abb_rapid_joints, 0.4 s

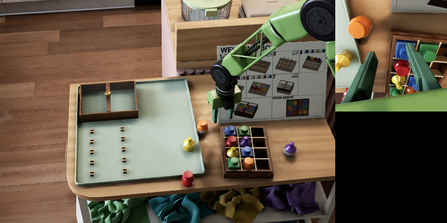R joints 7 34 113 0 33 30, 764 -93 90, 0 0 -100, -60 -80 0, 50. Torso joints 629. Base. Camera 253 1066 1436, 38 -58 -72, -84 -54 0
MoveAbsJ [7.5,34.0,113.5,-0.4,32.5,29.8], vmax, fine, tool0;
g_MoveTo 50.1;
Set_torso [628.7];
Set_base [0.0,0.0,0.0];

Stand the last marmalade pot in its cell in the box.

MoveAbsJ [5.3,38.7,105.8,-0.6,35.3,23.9], vmax, fine, tool0;
Set_base [0.0,-0.1,0.0];
